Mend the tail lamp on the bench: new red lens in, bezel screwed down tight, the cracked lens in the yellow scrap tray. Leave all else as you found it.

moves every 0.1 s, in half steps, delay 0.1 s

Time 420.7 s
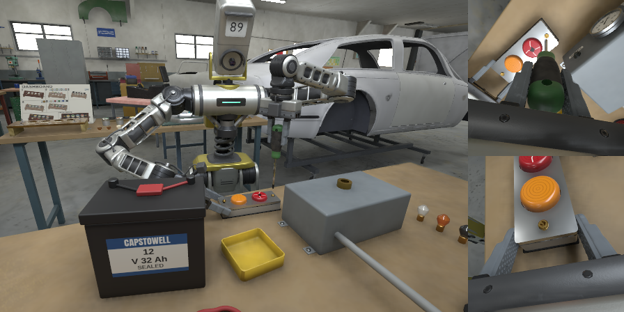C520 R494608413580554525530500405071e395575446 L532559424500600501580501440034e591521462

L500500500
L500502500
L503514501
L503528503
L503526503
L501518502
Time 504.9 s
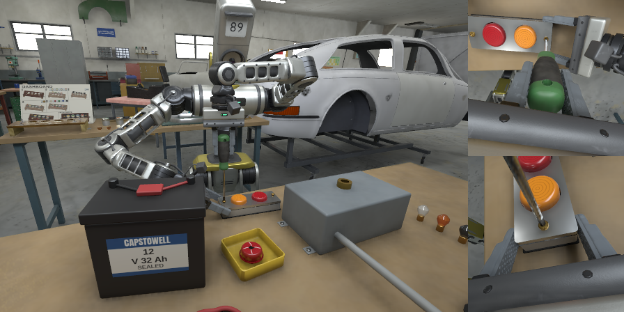C520 R494608413580555524529500404071e394574446 L492565413501600499400501497034e552508452

L503506501500616500500
L504506500500618500500
L504506498502618499500
L504506498502616499500
L504506498500616500500
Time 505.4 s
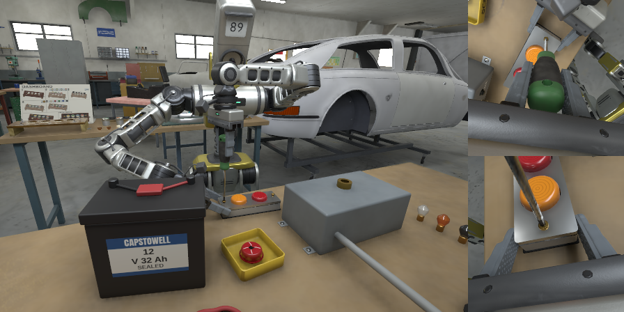C520 R494608413580555524529500404071e394574446 L493565413500600498450502587034e555513450

L504506498501616502500
L503506497502616499500
L501506497502616499500
L501506497500616500500
L501506497500616500500
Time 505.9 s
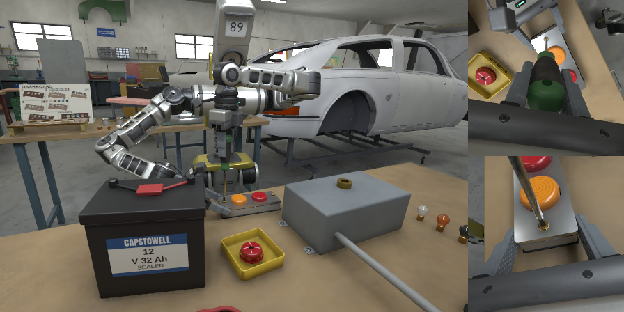C520 R494608413580555524529500404071e394574446 L493565413499600499552501585034e556518449

L500506496500616500500
L498506496502616499500
L498506496500616500500e495506498
L499506498500616500500
L499506498500608500500
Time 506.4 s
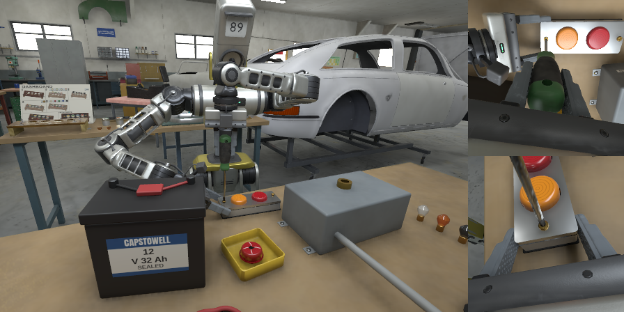C520 R494608413580555524529500404071e394574446 L493565412499600501600501495034e555520448

L499506498500570500500
hold
hold
hold
L500498500
L500490500500494500500
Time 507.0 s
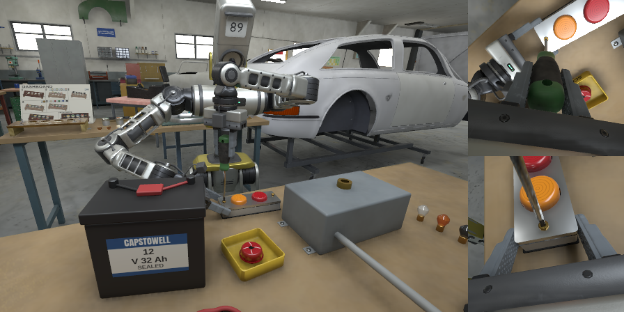C520 R494608413580555524529500404071e394574446 L493565412499600501590501456034e554521447

L500488500500454500500
L503494501500410500500
L503500501500390500500
L503500501500388500500
L503500501500386500500
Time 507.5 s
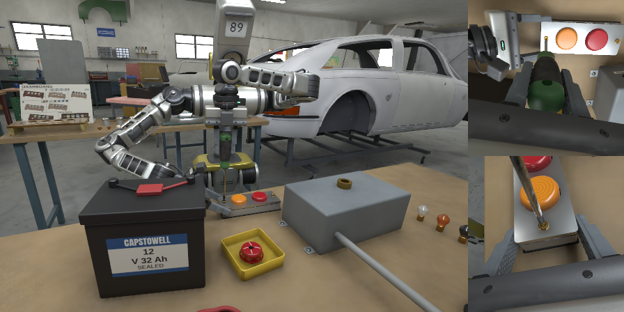C520 R494608413580555524529500404071e394574446 L493564412499600501598501521034e555520448

L502500504500386500500
L502500504500386500500
L499500503500386500500
L499500503500386500500
L499500503500386500500e499478507
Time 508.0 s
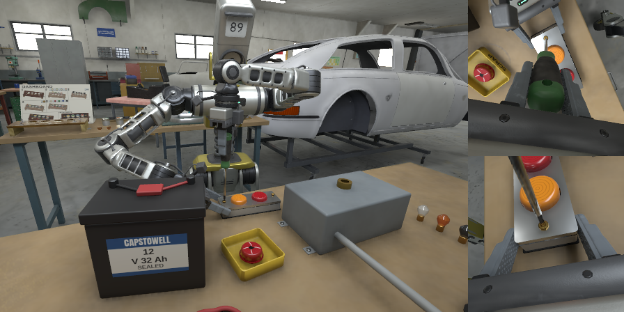C520 R494608413580555524529500404071e394574446 L493563413499600499529501596034e556517449

L498500501500386500500
L496498502500386500500
L496500502500386500500
L498500501500386500500
L497500499500386500500
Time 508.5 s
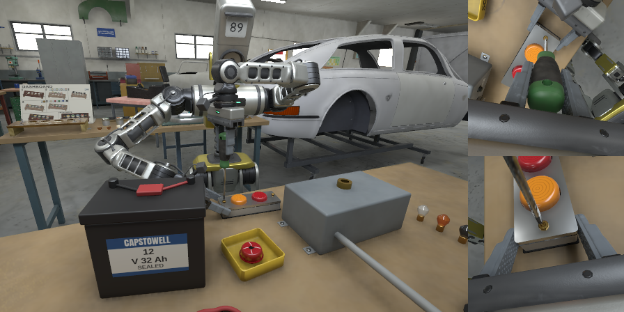C520 R494608413580555524529500404071e394574446 L493564414500600499430501571034e555512450

L497500499500386500500
L497500499499386498500
L497498499499386498500
L499500498500386500500
L498500496500386500500
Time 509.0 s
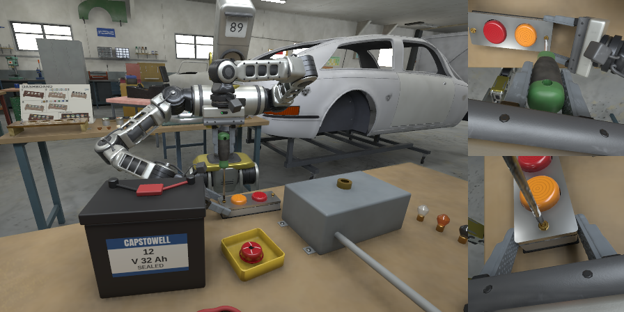C520 R494608413580555524529500404071e394574446 L492563413502600500404501473034e552507452

L498500496500386500500e487476510
L499502498500394500500
L500508500500434500500
L500514500500484500500
L500512500500544500500
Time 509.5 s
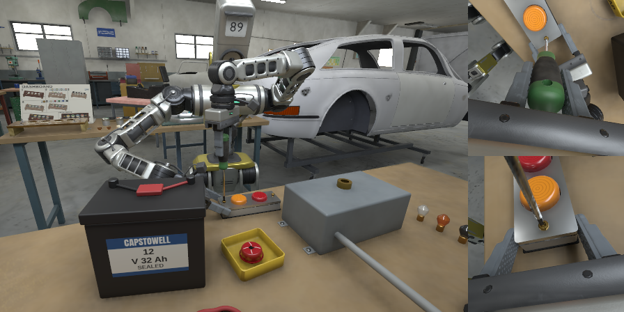C520 R494608413580555524529500404071e394574446 L492565413501600501455501411034e549503454

L501506502500590500500
L502506504500612500500
L502506504500616500500
L503506501500616500500
L503506501501616502500
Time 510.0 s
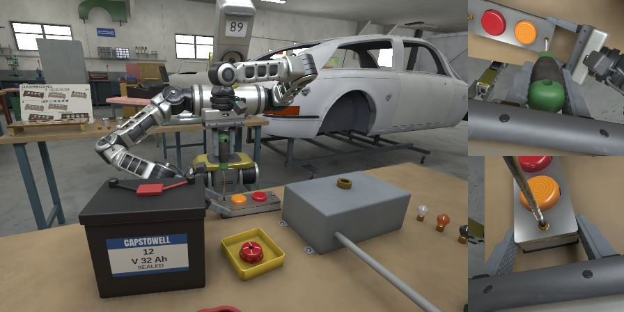C520 R494608413580555524529500404071e394574446 L492565413502600499403501476034e552506452

L503506501501616502500
L503506501500616500500
L502506499500616500500
L504506498500616500500
L504506498500618500500
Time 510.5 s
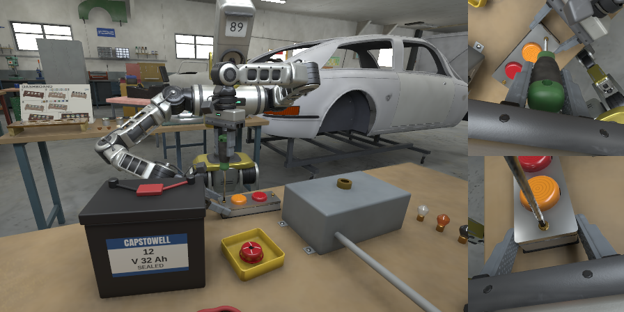C520 R494608413580555524529500404071e394574446 L493565413500600498432502574034e555512450

L504506498500618500500
L503506497502616499500
L501506497502616499500
L501506497500616500500
L501506497500616500500
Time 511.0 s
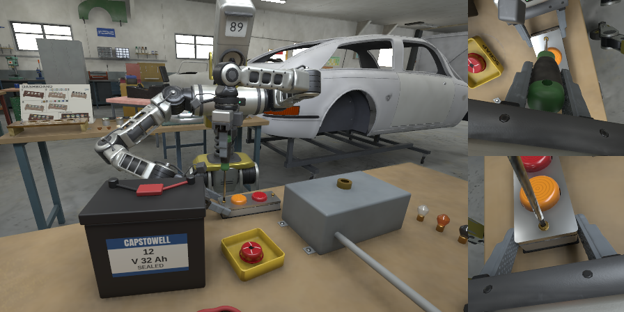C520 R494608413580555524529500404071e394574446 L493565413499600499533501595034e556517449

L501506497500616500500
L500506496500616500500
L498506496502616499500
L498506496500616500500
L497506499500616500500
